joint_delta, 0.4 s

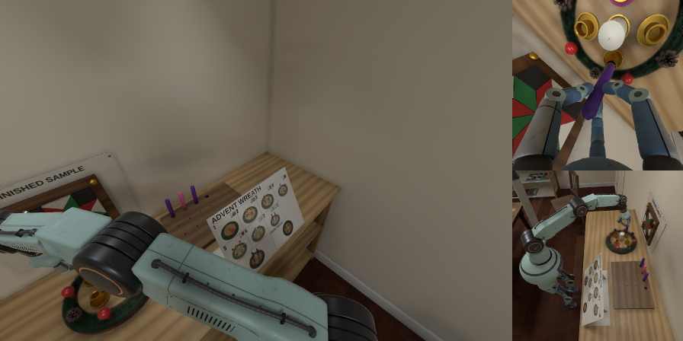R joints -30 61 42 -18 59 -72, 681 329 183, 33 -6 -94, -29 94 -17, 16, tips 0 -15 146, 14 8 146, -15 8 146. Torso joints 315. Base. Camera 30 148 782, 56 -57 -60, -71 -70 0

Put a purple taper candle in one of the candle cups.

R500502502499497501485t500508496i491495495m508493495 B500500500
